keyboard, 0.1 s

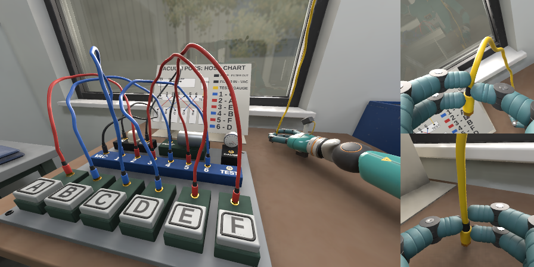R 300 212 494, -28 15 95, 96 -1 28, 4, tips 0 -13 129, 12 7 130, -12 10 130. L 192 -214 376, 34 36 87, 76 43 -48, 1, tips 0 12 129, 12 -4 131, -12 -9 130. Base. Head 0 23. Camera 252, 0 39 92, 100 0 0

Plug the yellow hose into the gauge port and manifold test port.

R> x4 L> x1
